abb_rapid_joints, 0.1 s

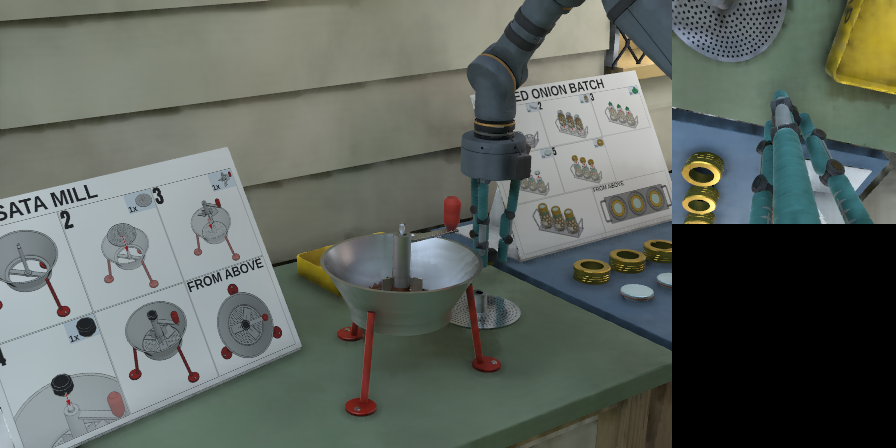R joints -1 -15 39 106 -10 41 -145, 570 104 44, -1 1 -100, 50 87 0, 32. Torso joints 691. Base. Camera -533 1088 616, 80 -50 -34, -53 -85 0
MoveAbsJ [-0.9,-14.9,38.7,106.5,-9.8,40.7,-145.5], vmax, fine, tool0;
g_MoveTo 32.0;
Set_torso [691.0];
Set_base [0.0,0.0,0.0];

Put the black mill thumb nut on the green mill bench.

MoveAbsJ [-0.8,-14.7,41.5,106.7,-8.8,37.1,-143.5], vmax, fine, tool0;
g_MoveTo 24.1;
Set_base [0.0,0.1,0.0];
